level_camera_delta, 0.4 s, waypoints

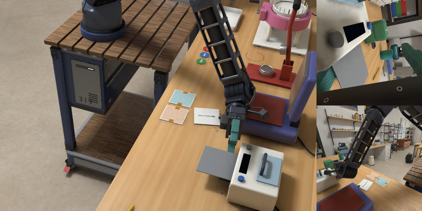R 248 846 835, -21 25 -95, -8 -97 -23, 110. Camera 944, 2 63 77, 100 -4 0

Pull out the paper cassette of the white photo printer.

R494508480507500497500
